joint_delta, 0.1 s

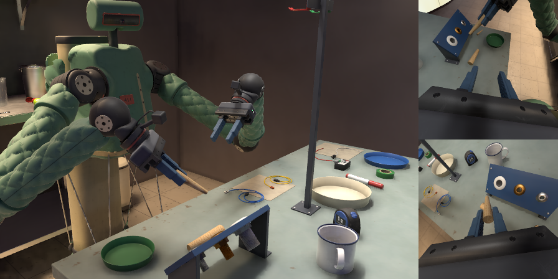R joints 20 57 7 113 -103 82 -5, 736 -515 188, 60 40 -69, 48 -87 -8, 21. L joints 60 5 -48 98 -102 79 -26, 718 -274 222, -6 -79 -62, -99 14 -7, 45. Torso joints 524. Camera 1184 -1162 501, -48 84 -27, 87 50 0

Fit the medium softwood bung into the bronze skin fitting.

R526505466500430513585480 L499500500500500500499500 T501
